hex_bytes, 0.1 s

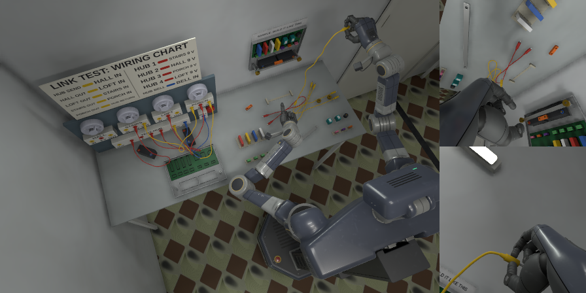R 466 851 820, -35 57 74, -25 -82 52, 0, tips 17 35 106, 19 56 108, 6 45 63, -11 43 56, -22 42 51. L 273 1193 655, -8 0 100, -26 -96 -2, 15, tips 15 -25 124, 16 -68 125, 6 -43 74, -10 -40 66, -22 -39 59. Base. Camera 1474, -3 93 36, 100 3 0

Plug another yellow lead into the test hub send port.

800800800800800800FFC800800800800800800800800800800800800800800800800800800800800800D66800800800800800800800800800800800800800800800800800800
